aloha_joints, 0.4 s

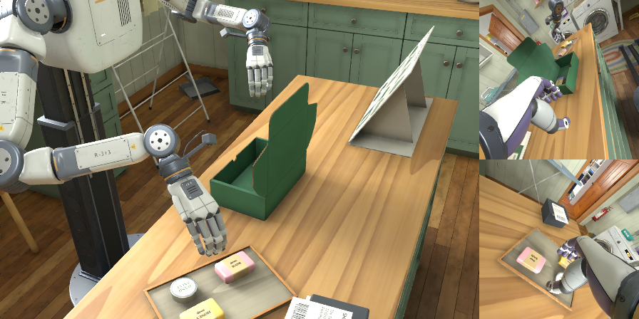R joints 21 43 -33 106 10 -77 64, 560 -317 913, 8 -3 -100, 89 -44 9, 66, tips 15 6 125, 21 87 126, 4 88 126, -12 88 122, -27 88 109. L joints -20 56 8 118 94 -59 -55, 384 286 954, 10 -20 -97, -43 87 -22, 48, tips 15 -15 124, 21 -78 125, 4 -78 125, -12 -79 121, -27 -81 109. Torso joints 801. Base. Camera 996 -985 1624, -39 74 -55, 89 45 -3
[-0.348, 0.976, 0.142, 2.056, 1.642, -1.035, -0.968, 0.50, 0.015, -0.015, 0.124, 0.021, -0.078, 0.125, 0.004, -0.078, 0.125, -0.012, -0.079, 0.121, -0.027, -0.081, 0.109, 0.360, 0.756, -0.581, 1.850, 0.183, -1.344, 1.110, 0.69, 0.015, 0.006, 0.125, 0.021, 0.087, 0.126, 0.004, 0.088, 0.126, -0.012, 0.088, 0.122, -0.027, 0.088, 0.109, 0.801, 0.000, 0.000, 0.000]

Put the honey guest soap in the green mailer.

[-0.347, 0.976, 0.141, 2.055, 1.642, -1.036, -0.968, 0.50, 0.015, -0.015, 0.124, 0.021, -0.078, 0.125, 0.004, -0.077, 0.125, -0.012, -0.079, 0.121, -0.027, -0.081, 0.109, 0.422, 0.798, -0.511, 1.522, 0.301, -1.103, 0.971, 0.69, 0.015, 0.006, 0.125, 0.021, 0.087, 0.126, 0.004, 0.088, 0.126, -0.012, 0.088, 0.122, -0.027, 0.090, 0.109, 0.801, 0.000, 0.000, 0.000]
